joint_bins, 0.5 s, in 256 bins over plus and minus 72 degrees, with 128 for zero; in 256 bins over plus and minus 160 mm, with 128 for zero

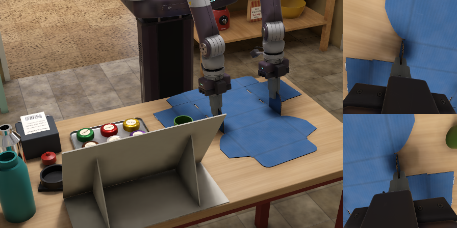R joints -10 61 17 70 -1 23 6, 561 -98 62, 15 2 -99, 9 -100 -1, 2. L joints -8 57 20 77 -7 17 19, 541 133 62, 17 1 -99, 8 -100 0, 2. Torso joints 779. Base. Camera 1833 -750 963, -79 30 -54, 37 93 -2

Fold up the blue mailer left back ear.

129 122 132 135 125 122 138 55 127 130 126 126 134 129 114 55 128 128 128 128
